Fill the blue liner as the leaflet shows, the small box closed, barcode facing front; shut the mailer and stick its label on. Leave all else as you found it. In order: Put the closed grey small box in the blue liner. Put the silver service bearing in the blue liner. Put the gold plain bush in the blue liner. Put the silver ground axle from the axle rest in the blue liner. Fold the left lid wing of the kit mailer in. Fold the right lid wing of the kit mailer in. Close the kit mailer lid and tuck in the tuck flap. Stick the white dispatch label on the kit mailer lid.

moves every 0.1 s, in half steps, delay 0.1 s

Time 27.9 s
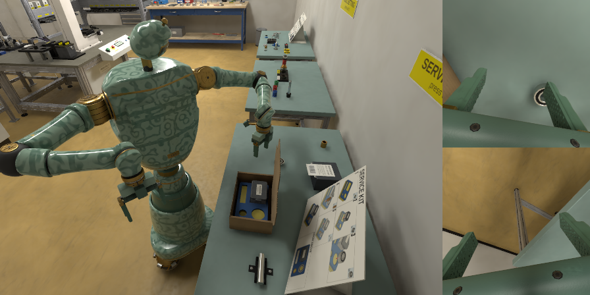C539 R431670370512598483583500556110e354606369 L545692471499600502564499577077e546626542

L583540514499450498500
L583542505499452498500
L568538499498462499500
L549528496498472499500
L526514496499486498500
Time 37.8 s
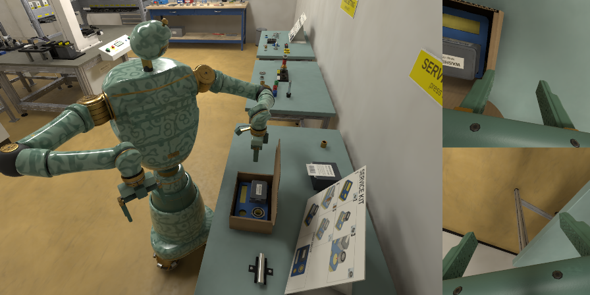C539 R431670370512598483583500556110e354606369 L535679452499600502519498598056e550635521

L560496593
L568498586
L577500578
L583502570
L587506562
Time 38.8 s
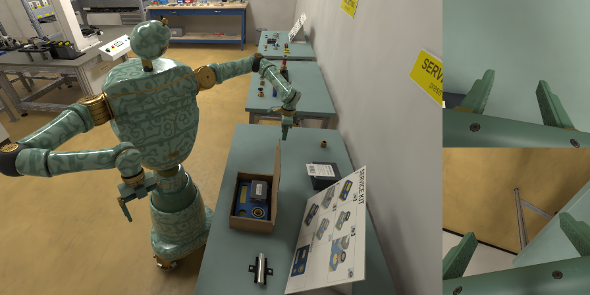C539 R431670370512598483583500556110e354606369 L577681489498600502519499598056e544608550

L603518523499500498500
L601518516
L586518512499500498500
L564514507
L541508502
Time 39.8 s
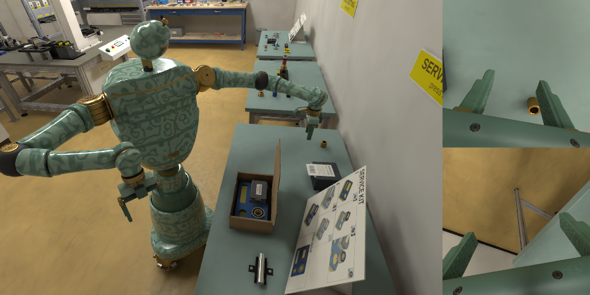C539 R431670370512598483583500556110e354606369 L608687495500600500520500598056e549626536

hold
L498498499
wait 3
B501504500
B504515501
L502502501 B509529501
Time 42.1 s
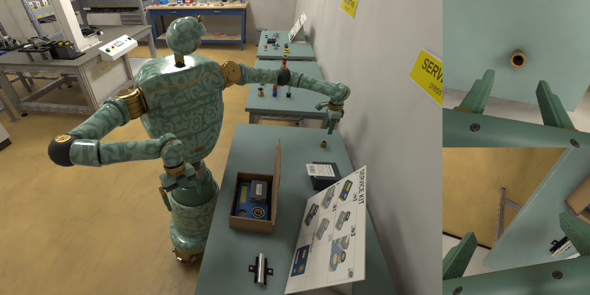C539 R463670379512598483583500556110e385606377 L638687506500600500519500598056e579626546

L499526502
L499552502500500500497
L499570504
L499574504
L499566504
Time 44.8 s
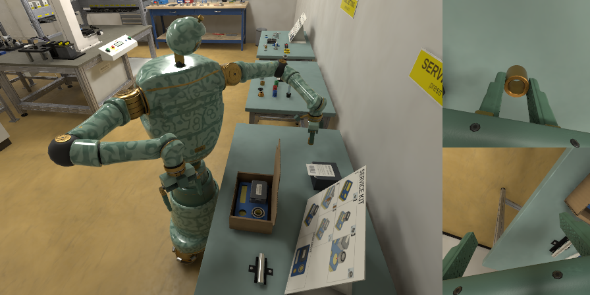C539 R463670380512598483583500556110e385606377 L612694494508600498535499594029e576617557

L402468449498522493500
L402468449498524493500
L402470447496524493500
L405470446495524495500
L405470446497524495500
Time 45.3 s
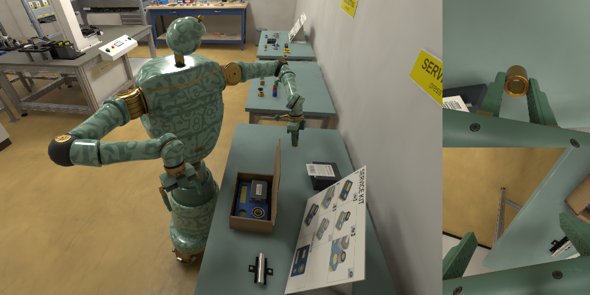C539 R463670380512598483583500556110e385606377 L586686481514599493553499584029e576619556

L405470444497524495500
L406470440497524495500
L407470438497524497500
L407470438495522497500
L407472436494522498500
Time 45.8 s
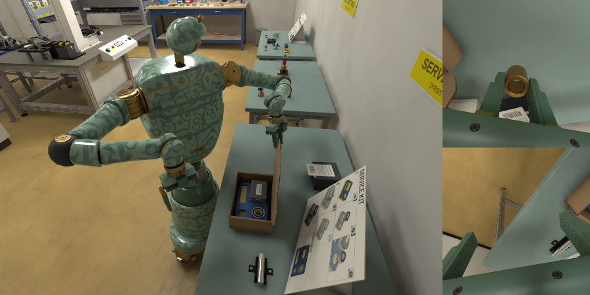C539 R463670380512598483583500556110e385606377 L561679466516598487570498571029e578635539

L411472437496520499500
L417472439498518499500
L433476449498516499500
L451482464498512501500e490502435
L475490483
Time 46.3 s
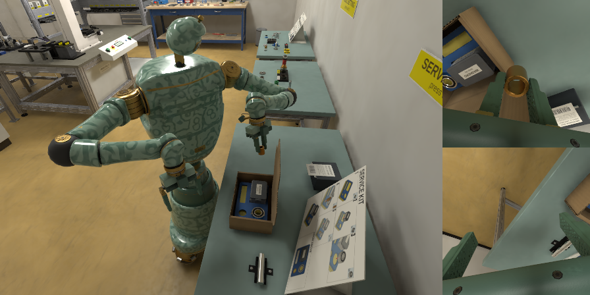C539 R463670379512598483583500556110e385606377 L539672450515597481582499558029e579639510

hold
hold
hold
hold
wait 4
B500498503
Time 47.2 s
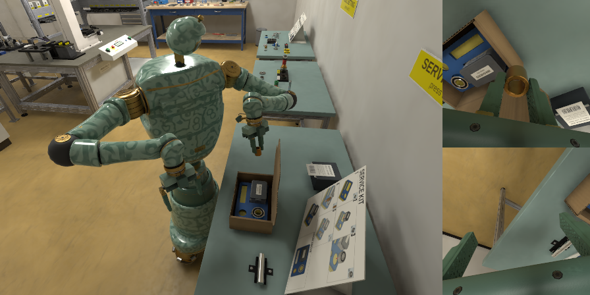C539 R463670379512598483583500556110e385606377 L536671447513597480583500556029e578640506

B500493510
B500485521
B501477533
B502469544
B502462553
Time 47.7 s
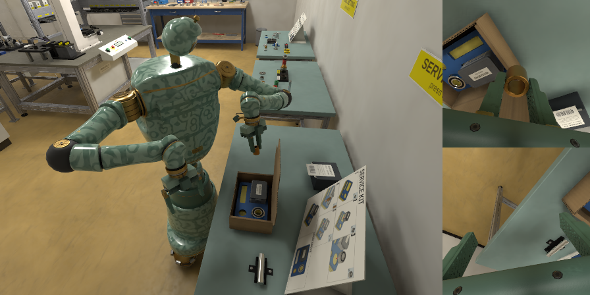C539 R466670377513598483578500562110e388606371 L534671450515597481579500562029e572640511

B502456562
B503451569
B504447575
B504444578
B504442580
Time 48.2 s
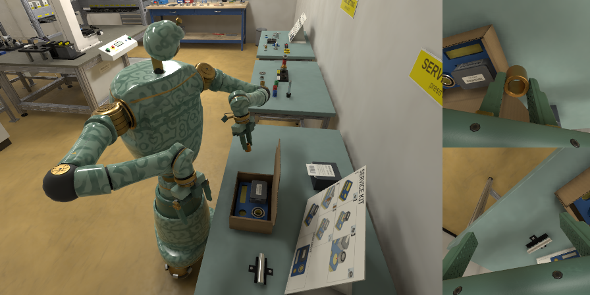C539 R476670368516598487561500579110e401606345 L524671455519597485561500579029e548640523

B504442581
B505444580
B504446576
B503449571
B503454564
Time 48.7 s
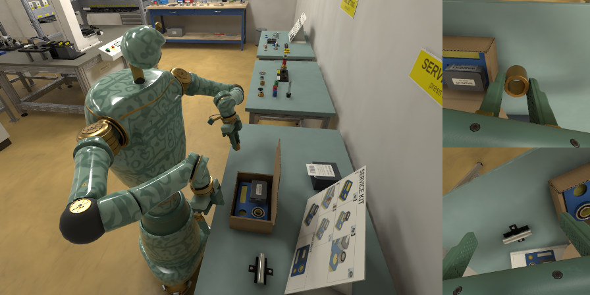C539 R490670361519598492536500593110e425606317 L512671458522597491536500593029e515640531

B503460556
B502466547
B501474537
B500482526
B500490514
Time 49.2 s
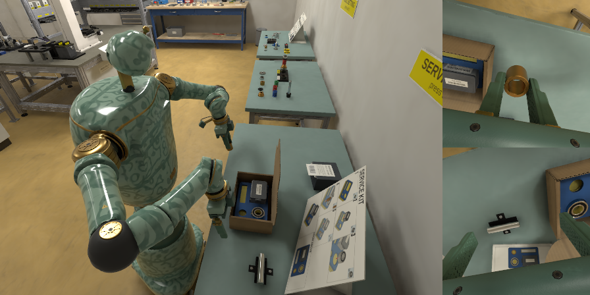C539 R500670359520598496519500598110e446606303 L504671459524597495519500598029e493640530

hold
L499500502
hold
hold
hold
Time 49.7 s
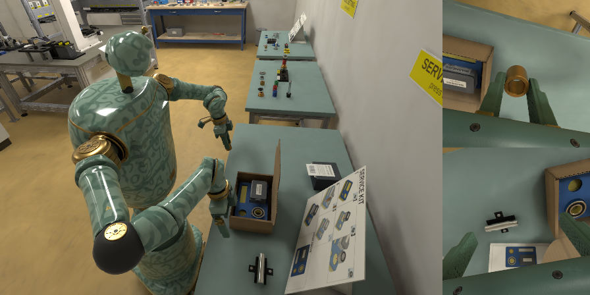C539 R501670359521598496517500599110e448606302 L503671459524597496518500598029e490640530

hold
hold
R511516482506500502500 L505504472
R524536465512500503500 L509512442
R539554446513500507500 L515518413e537520417
R551562441510502511500 L518520399e532526401
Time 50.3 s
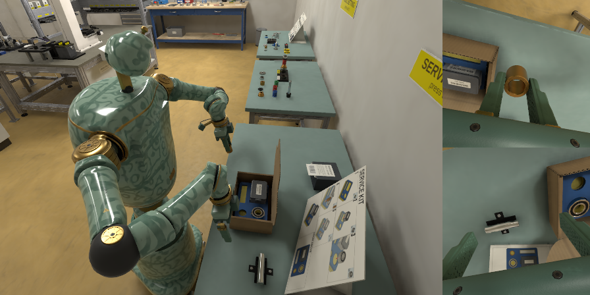C539 R503674356519598500517497598110e446609301 L504672453524597496518500598029e493641524

R560568446505502514500 L520520394e531516397
R566570453500500516500 L520522392e525506399
R567572460496500515500 L520522392e514510398
R563570467494500513500 L520522392e502520397
R548558475494500509500 L518522391e492526397
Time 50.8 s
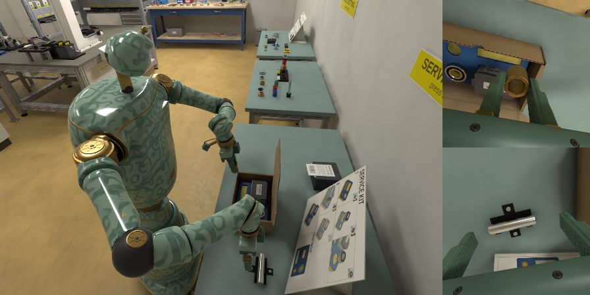C539 R519692342506600504519495598110e454617306 L510678426524597497518499598029e500644497

R535540484494500507500 L518520391e482522396
R519520492 L517520395
L515522405
L510530432498502499500
L506536462
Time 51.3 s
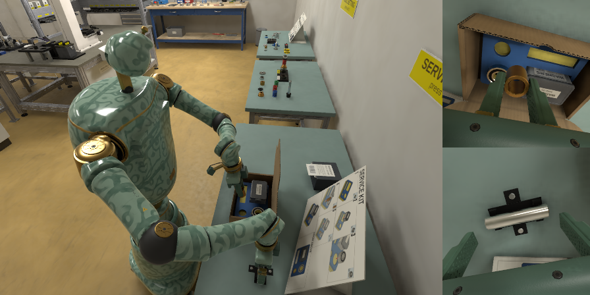C539 R526702338499600501519500598110e462622314 L515685398523597497518499598029e496648470

L504542485
L501540496
L498526499
hold
hold
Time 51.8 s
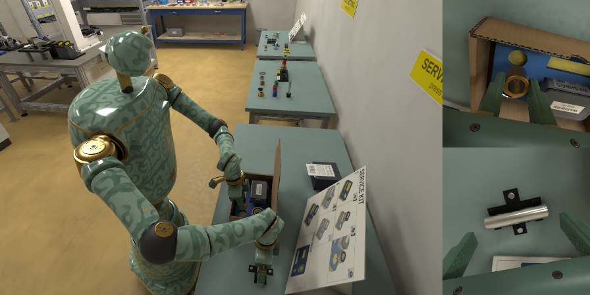C539 R526702338500600500519500598110e462622314 L515694393524597496518500598029e492652466

L499498502
R500502500 L499500502
R500518500 L498512499
R502534501 L498526499
R502538501 L498530499498502499500
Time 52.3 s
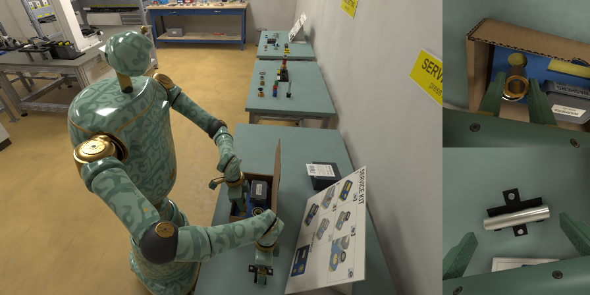C539 R527704338500600500519500598110e463623314 L515696393523597496519500598029e492652466

R500532500 L498526501
R500528500 L498520501
R500524500500500500460 L498512499
R498514499500500500460 L494506500
R498504499498500499460 L489502501501500502500
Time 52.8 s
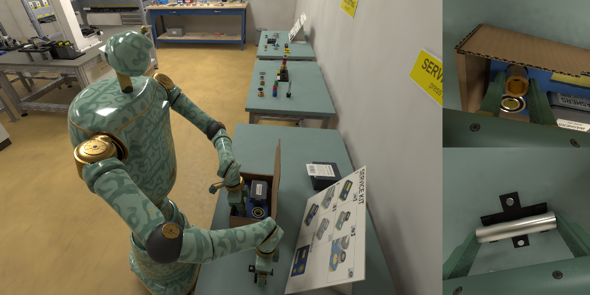C539 R527712338500600500519500598099e464628317 L515702393524597495519500598029e490655467

R498504499498500499490 L496502501503500513500
R498504499500498500490 L502502499506500524500
R498504499500498500490 L506502500506500531500
L506502500506500531500
L505506497503500519500
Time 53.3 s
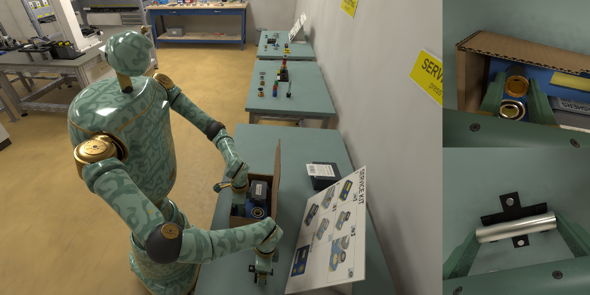C539 R527712338500600500518500598099e464628317 L515703393506600499519500598029e490653463

L504508499
hold
L502502501
hold
L502498501500500500500
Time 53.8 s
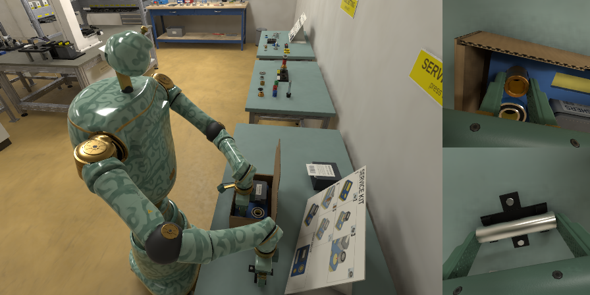C539 R527712338500600500518499598099e464628316 L515705393500600500519500598029e490652460

L500498500
L500500500
L500506500
L500512500500500500511
L500510500
hold
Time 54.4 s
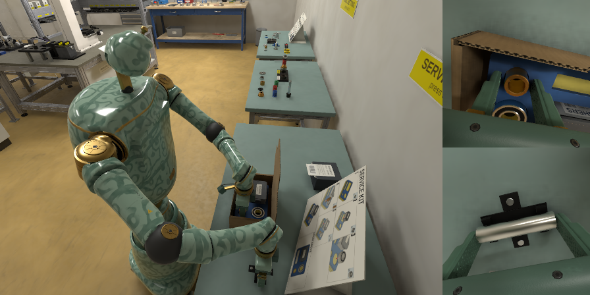C539 R527712338500600500518500598099e464628316 L516706393500600500519500598040e490652460

hold
R498500499
R496480501
R491454504 L500496500
R473434518502500501500 L498472501
R452430533504502501500 L498448501
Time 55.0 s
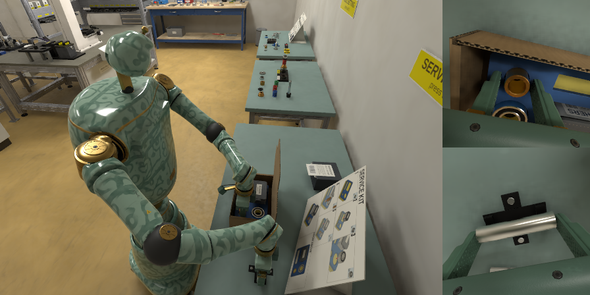C539 R526708338500600500518500598099e463626315 L516706393500600500519500598040e489652460

R439432550504502501500 L500436508500504500500
R439434565506500502500 L503436519500510500500
R449440582506500502500 L511440546499524498500
R462448596506500502500 L517446575499538498500
R478458606504500501500 L521452592497546495500e524498589
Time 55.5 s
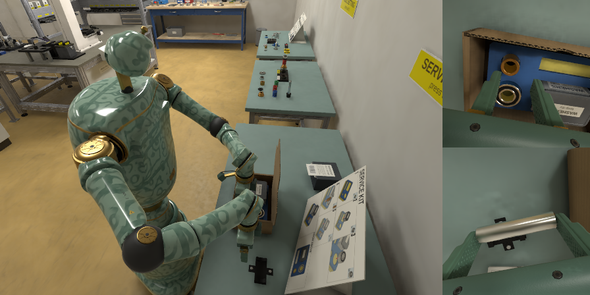C539 R513691352501600504519496598099e457617308 L517691397501600499528500596040e495648466

R489466611504500499500 L521456599497550495500e519500594
R499474612e556482554 L521458601497550497500e512496594
R508482612e559484565 L521458601497550497500e507494593
R516488612502500501500e559490574 L523462599497552495500e499494589
R516494612e556498579 L526466598497552495500e495494583
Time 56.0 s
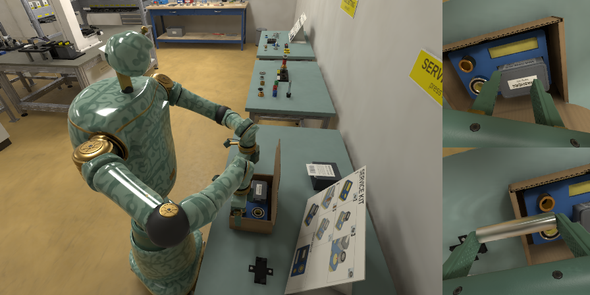C539 R511684380501600506519494598099e469612320 L523679422504600494566502575040e499647490

R518498610502500499500e550502584 L532468591497550497500e496484579
R521502609 L535470586495552497500
R522506605 L544474578495552497500
R518510596 L548478569494550498500
R513520568 L557482557494550498500e499486520
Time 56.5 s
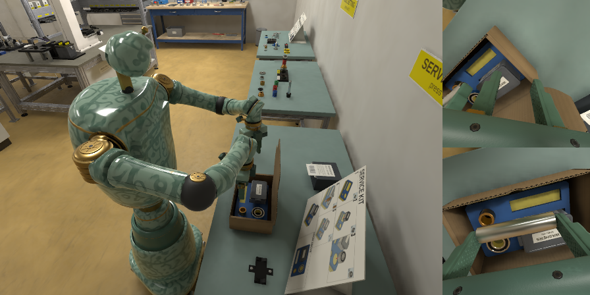C539 R517684409501600507519493598099e483613343 L532671445503599487593502537040e497645510

R509528537 L567486545495550497500
R505536514 L577490531495548495500e514486479
R501538502 L580494517495546497500e520482462
R498526499 L571498506495538497500
L552500499497526497500
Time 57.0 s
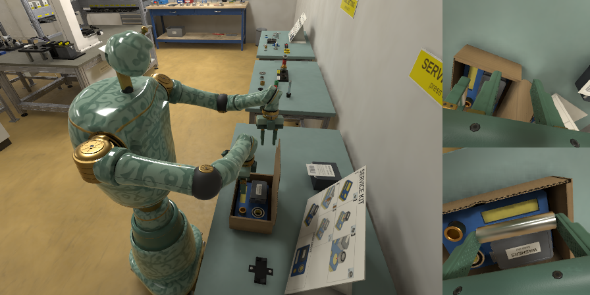C539 R519692419501600507519493598099e485619353 L550668456497598481600501493040e499641508

L526500496499514498500
L509498496
hold
hold
hold
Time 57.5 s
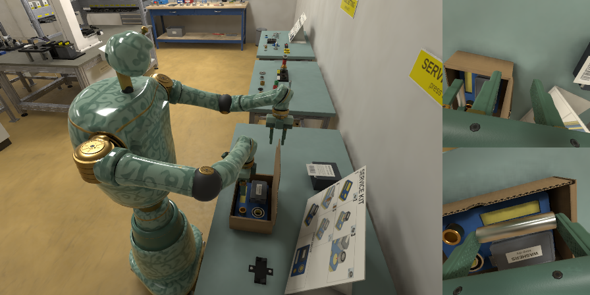C539 R519694419501600508519492598099e485619353 L558668456495598479598500480040e502639501

hold
hold
R498496499 L496498499
hold
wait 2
R498516499
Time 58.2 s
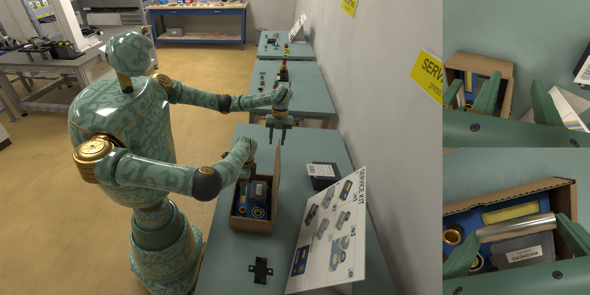C539 R519694419501600508519492598099e485619353 L557668455496598480598500480040e502639501

R498534499
R498540499500498500500
R500534500
R498524499
R497516497
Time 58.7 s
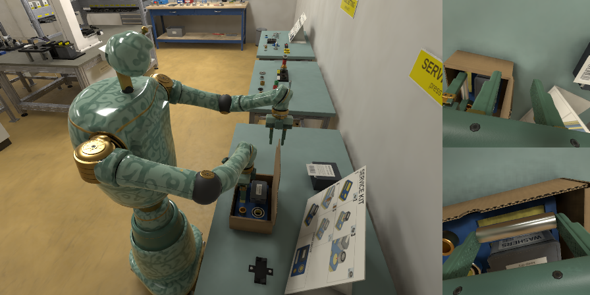C539 R519701419501600507518493598099e484624354 L557668455496598480598500480040e502639501

R497506489
R496500482
R497500487496500499500
R499502496492500500500
R499502502489500501500
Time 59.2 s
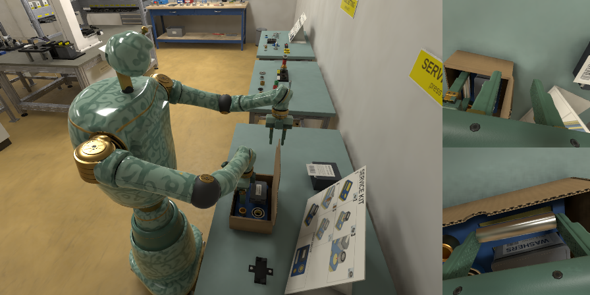C539 R518704417501600507518493598099e484626353 L557668455496598480598500480040e502639501

R499502504489498501500
R500504506
R500506508498500501500
hold
R499500504
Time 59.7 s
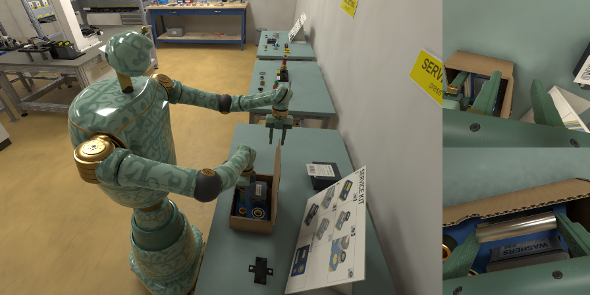C539 R518706417500600500518500598099e485626358 L557668455496598480598500480040e502639501

hold
hold
R498500501500500500510
R498500501500500500508
hold
R500500500
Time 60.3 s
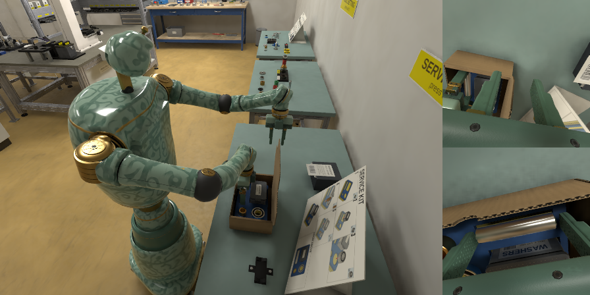C539 R518706418500600500518500598109e485626358 L557668455496598480598500480040e502639501

hold
hold
R498484499
R498460499
R497442495501498498500
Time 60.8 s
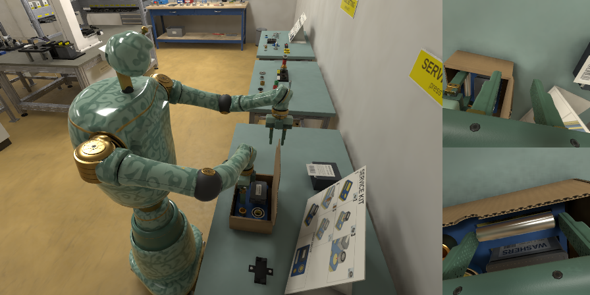C539 R518704418500600500518500598107e485626358 L557668455496598480598500480040e502639501

R495438486501494498500
R493444463502484499487
R489456433502470499500
R485464409503460497476
R486468397503454495500
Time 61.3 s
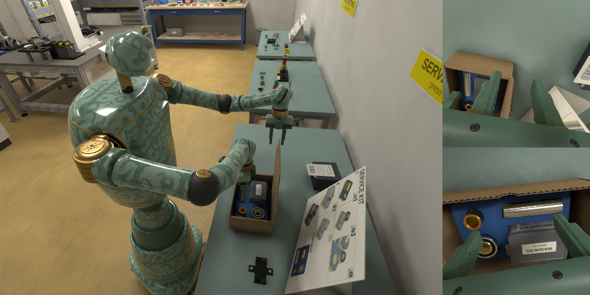C539 R517690408502600502502498600083e484617347 L557668455496598479598500480040e502639501

R491468394504450493486
R497468396504450493500
R505468396502450492484
R510468399502450492500
R517468405504450493488
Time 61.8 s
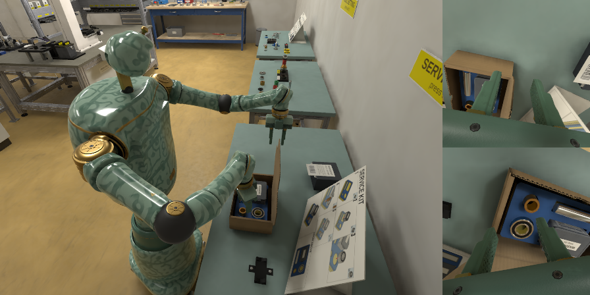C539 R516682381507599508458496591052e470615321 L557668455496598480598500480040e502639501

R523468413504450493500
R529470421502448492500
R535472429502448492500
R541474440502450494500
R544474452502450494500
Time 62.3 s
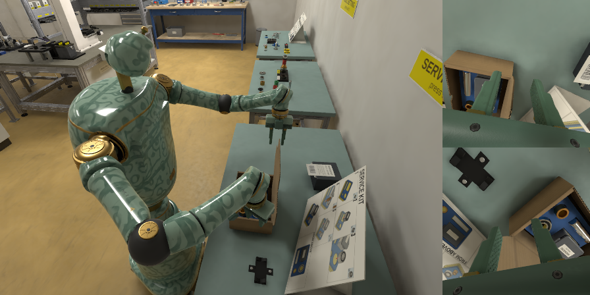C539 R524674359508598516422497562040e460615310 L557668455496598480598500480040e502639501

R547476465502450494500
R548480473502450494500
R543484485502456494500
R533488492499468496500
R519492497499480498500
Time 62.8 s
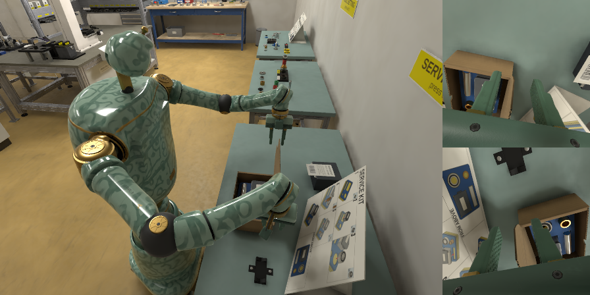C539 R535669352504598521403499524040e464616314 L557668455496598480598500480040e502639501

R509494498
hold
hold
hold
R501500519500500500496 L496500482500500500496
R503500536 L493500465
